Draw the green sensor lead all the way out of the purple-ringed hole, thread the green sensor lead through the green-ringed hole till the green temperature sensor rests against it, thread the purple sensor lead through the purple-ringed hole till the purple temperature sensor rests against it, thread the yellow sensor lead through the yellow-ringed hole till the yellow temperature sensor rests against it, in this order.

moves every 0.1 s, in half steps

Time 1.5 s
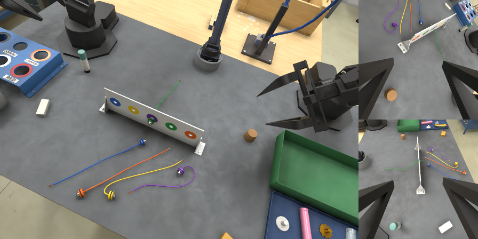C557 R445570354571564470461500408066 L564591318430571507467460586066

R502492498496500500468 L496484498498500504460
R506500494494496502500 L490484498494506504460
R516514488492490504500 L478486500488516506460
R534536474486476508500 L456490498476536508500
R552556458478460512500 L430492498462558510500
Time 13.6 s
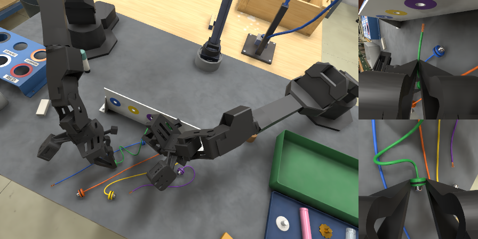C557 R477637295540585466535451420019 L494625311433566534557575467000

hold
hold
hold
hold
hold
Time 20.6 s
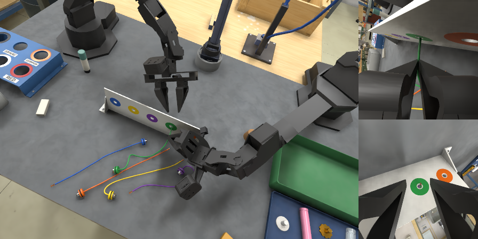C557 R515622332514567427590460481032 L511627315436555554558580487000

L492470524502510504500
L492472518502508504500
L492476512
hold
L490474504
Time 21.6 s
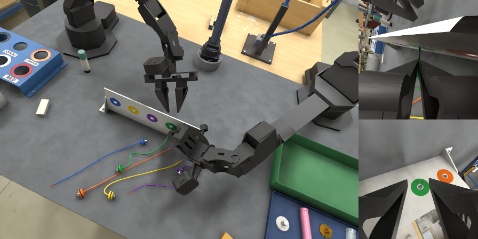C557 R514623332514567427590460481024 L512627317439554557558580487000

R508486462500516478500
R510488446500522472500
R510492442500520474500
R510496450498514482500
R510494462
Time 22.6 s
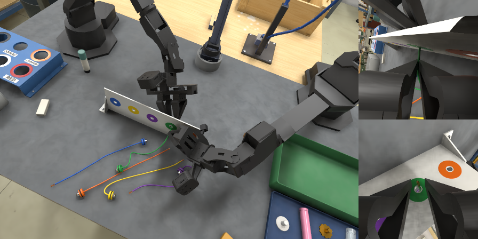C557 R515626323514567427581450469017 L512627317439554557558580486000

hold
hold
hold
hold
hold
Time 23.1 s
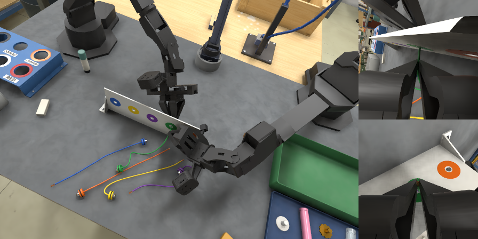C557 R515626323515567427580449469002 L512627317439554557558580486000

L490474504500502504517
hold
hold
L490474502
R508480498 L494462492496500508500
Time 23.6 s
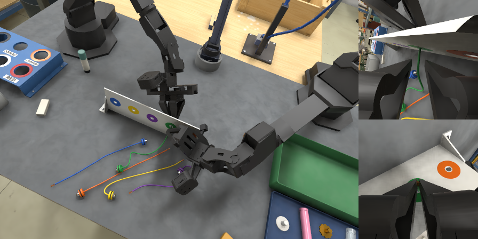C557 R515626323515567427580449469002 L512627318439554558558580487017

R514474516496500494500 L502436474494498510500
R524474542500496494500 L516410458490494510500
R536478578508490494500 L534382444484490510500
R544482604520480492500 L546356452476484512500
R542490618534470488500 L552346482466478514500
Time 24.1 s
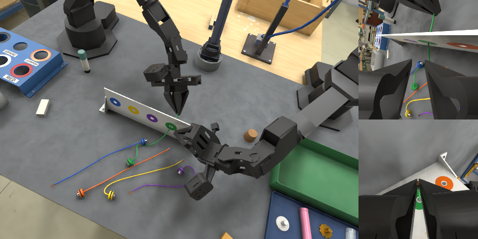C557 R520627334519572433582451470002 L517616311436557551558580485017

R538498618544466484500 L556350516456474516500
R528498606546468478500 L564360540448472516500
R526496594544472474500 L572386552446470518500
R524492582542476474500 L578418552450472518500
R522490572538480472500 L572450540460476516500
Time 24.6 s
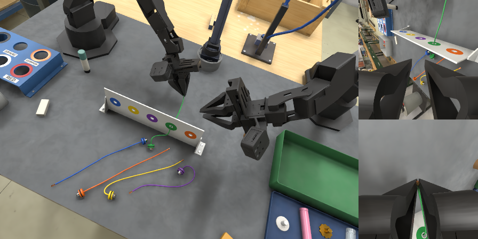C557 R524631355538586465586453478002 L531599318424563519557577471017

R524488566536482472500 L558470526472482512500
R524490568534482472500 L540478516482488510500
R524498572536480472500
R524498576534482474500
R526496574528486478500
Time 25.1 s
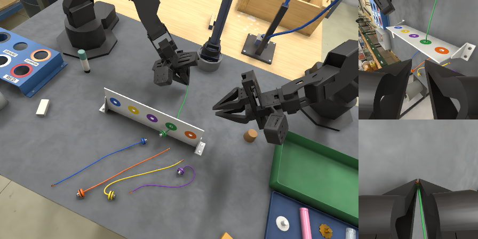C557 R528633370554584493582446482002 L537600320422562508557575468017

R524492564520494484500
R522488552512498488500
R516492536
R508506514500500496500
R502518496498500498500
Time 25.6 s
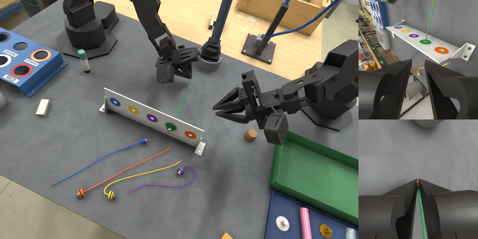C557 R530634377558581500579443479002 L537600320422562508557575468017

R500524488
R498520484
R500510486
hold
R504496494
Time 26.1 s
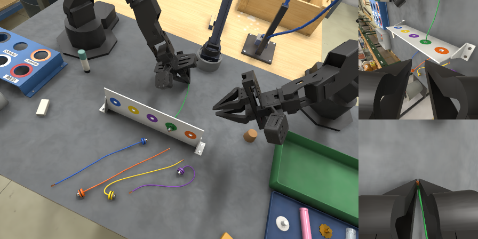C557 R530638375558582500580444479002 L537600320422562508557575468017

hold
R504492494498500496516
hold
hold
L498468504
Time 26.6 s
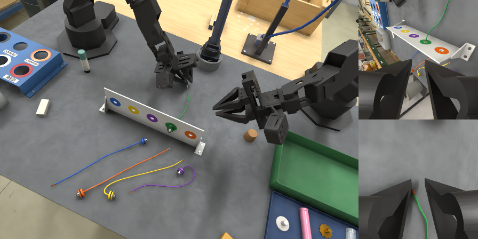C557 R530638375558581500579443479018 L537600320422562508557575468017

R498484494
R492466492496502498500
R482438484494500500500
R474404468486494500500
R466386444474478504500
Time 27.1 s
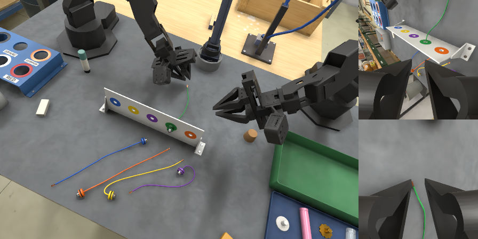C557 R526632374556583500581445481018 L537600320422562508557575468017

R466380412460460512500
R464384384450446518500
R462394368448438526500
R460400362450434530500
R460404360452432530500
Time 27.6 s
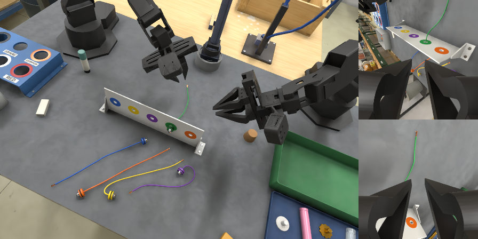C557 R519614353543590494587460530018 L537600320422562508557575468017

R458418358456430532500
R458428352456426534500
R456444346460424536500
R456462344462422536500
R454482344466422538500
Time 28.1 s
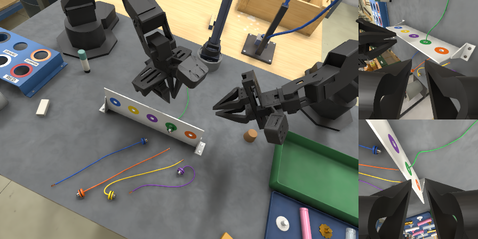C557 R510605325525596488561494579018 L537600320422562508557575468017

R454504344468424538500
R456520348472426538500
R458534352476428536500 L498468504
R458542360480430536500
R460548366482430536500
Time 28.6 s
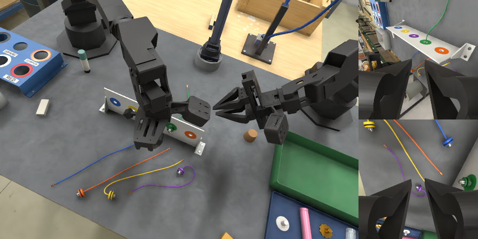C557 R502614298506598482509517598018 L537600320422562508557575468017

R468552384486434536500
R482554414488440532500
R494548446490452526500
R500536472492466518500
R506520486494478510500
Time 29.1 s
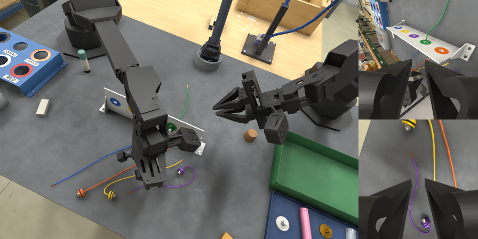C557 R497629285493597479471518594018 L537600320422562508557575468017

hold
hold
R508484496
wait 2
R502498490496500498500
R498512484496502498500
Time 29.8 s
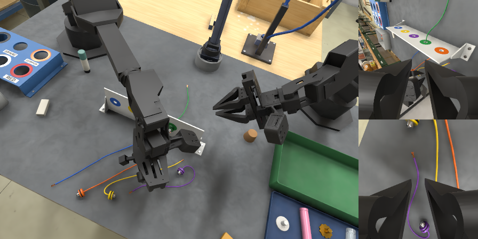C557 R498630284492597478467518593018 L537600320422562508557575468017

R498524480494504498500
R500524474
R500520474492504496500
R502512476492502496500
R502498480
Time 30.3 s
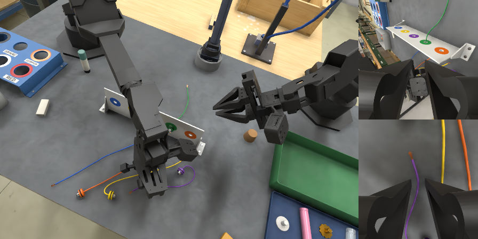C557 R498638283492597478468518593018 L537600320422562508557575468017

hold
hold
hold
R500496484494502498481
hold
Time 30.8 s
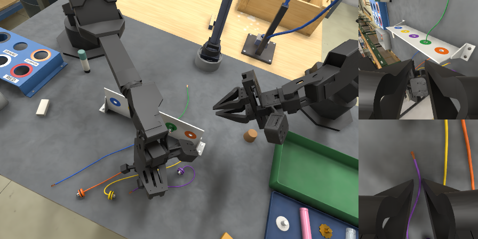C557 R498638282492597477468519593008 L537600320422562508557575468017

R500496486
hold
hold
hold
hold
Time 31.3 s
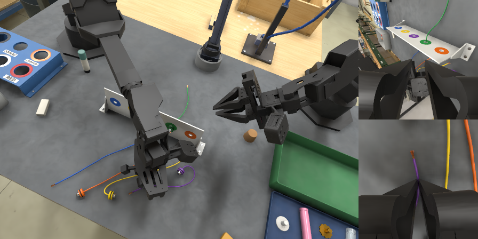C557 R498638282492597476468520593001 L537600320422562508557575468017

R502454490494500496507
R502418490492498494500
R502390492
R502368488
R502370486
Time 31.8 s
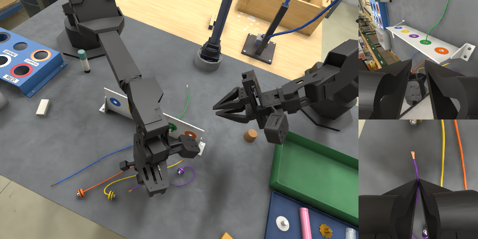C557 R498632282492597478467519593002 L537600320422562508557575468017

R500390488
R500414488
hold
hold
hold
hold
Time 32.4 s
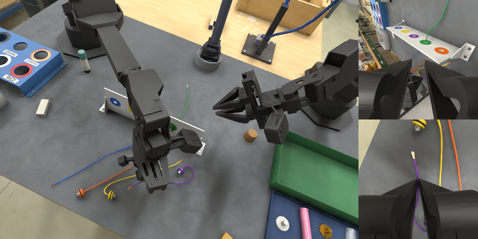C557 R498627283492597478467519593002 L537600320422562508557575468017

R508426490490508490500 L486470508494498504509
R518406494490516484500 L472472516490496502500
R532372502490530472500 L446470536484492500500
R546342510490540460500 L420470556478490500500
R558310516486550446500 L404482568474488498500
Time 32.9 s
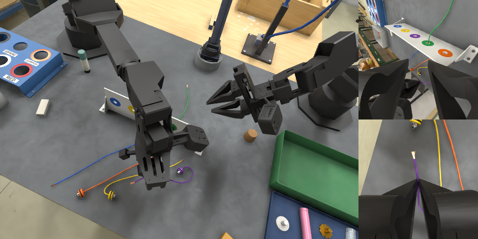C557 R501619283498598479483520596002 L532599324424565501562572469026

R562290520484556436500 L398496572470488498500
R558280524484560430500 L404512564468490500500
R546284532490562428500 L412526556468492500500
R512314550510560440500 L420542548468492500500
R474358568530556456500 L424552542468492500500
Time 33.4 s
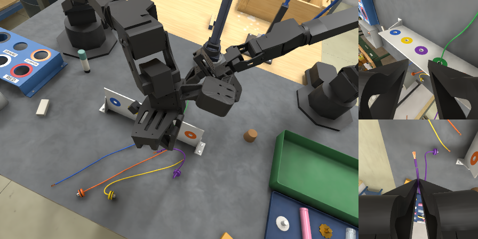C557 R511588289527592472533518592002 L516608336429568483569564467026

R440408576540546472500 L430552524468492500500
R426440572536540480500 L436544506470492500500
R418456578530538478500 L452526480476492502500
R414466588524540472500 L466508462482492504500
R404470598522544468500 L478492466
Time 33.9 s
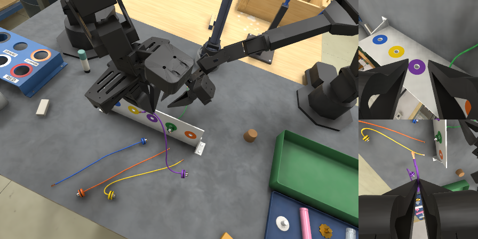C557 R499582304535593490560486579002 L507621338433567467574556462026

R394474604524548466500
R390478608528550466500
R392486606530552466500
R410514592534554464500
R432548570538554464500
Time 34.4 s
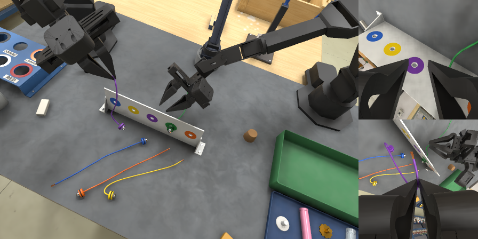C557 R478583323551586495576457549002 L506622335433566465574555462026

R470590534544552464500
R506616498546550466500
R542620460548548466500
R564614434548546468500
R578604418550544470500
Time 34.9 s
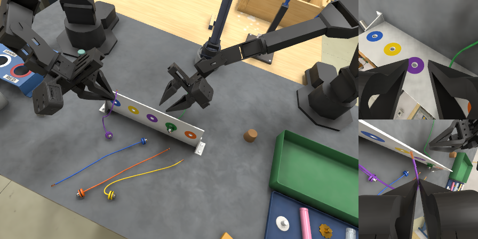C557 R478605323568573501573432503002 L506622335433566465574555462026

R584592412548540470500
R582578418542534474500
R570562434534528478500
R554532462520518484500
R540504488506508488500
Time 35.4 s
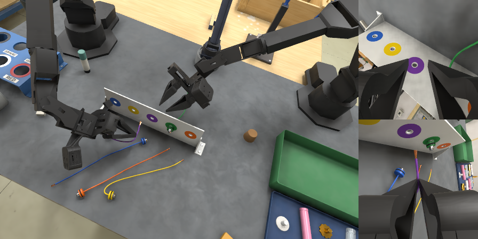C557 R491624311579561505559427465002 L506622335433566465574555462026

R528486500
hold
hold
hold
hold
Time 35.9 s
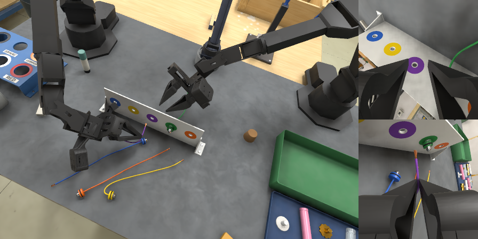C557 R494624311580559505556426463002 L506622335433566465574555462026

hold
hold
hold
R508486504486504502500
R512492510478508506500
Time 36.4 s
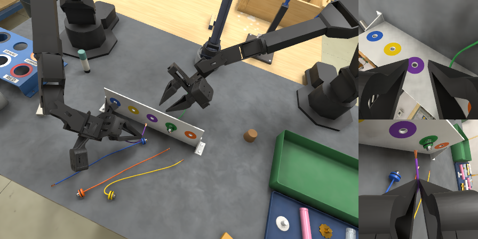C557 R494625311580560504557426463002 L506622335433566465574555462026

R514490516472510508500
R516484516472508508500
R514480514478506504500
R510476508
R510474506
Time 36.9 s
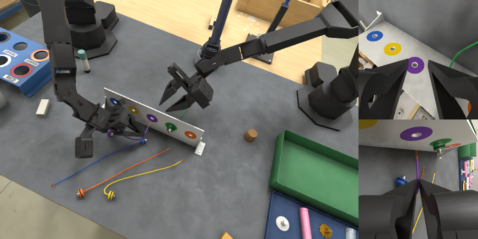C557 R495628315576564493559426469002 L506622335433566465574555462026

R508472506
R508470504
hold
hold
hold
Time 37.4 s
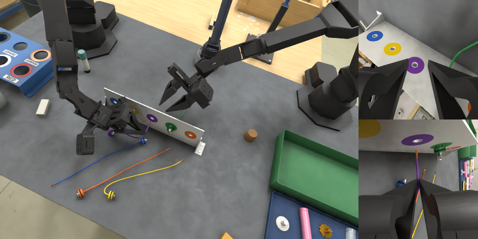C557 R495628316576564492559426469002 L506622335433566465574555462026

hold
hold
hold
hold
hold
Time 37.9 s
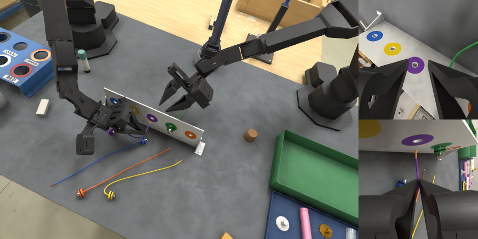C557 R495628316576564492559426469002 L506622335433566465574555462026

hold
hold
hold
hold
hold
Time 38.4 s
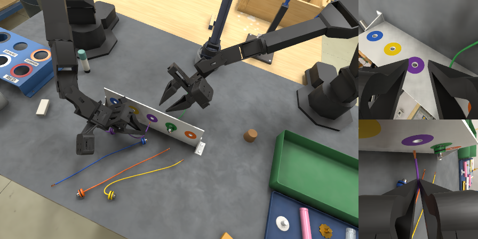C557 R495628316576564492559426469002 L506622335433566465574555462026

hold
hold
hold
hold
hold
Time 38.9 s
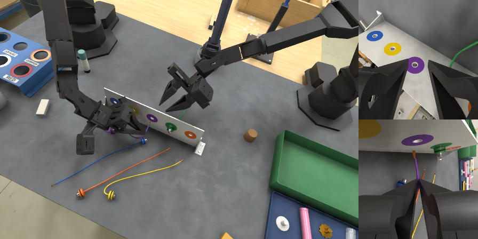C557 R495628316576564492559426469002 L506622335433566465574555462026

hold
R508468500494500498500
R508466502496502498500
R510464504
R508466504
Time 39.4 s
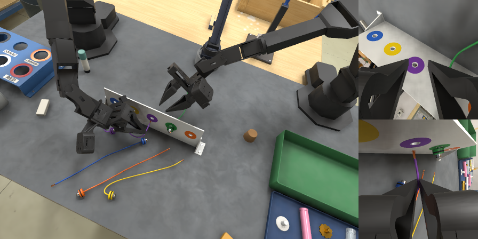C557 R496627317576564492559426468002 L506622335433566465574555462026

R508468502
hold
hold
hold
hold
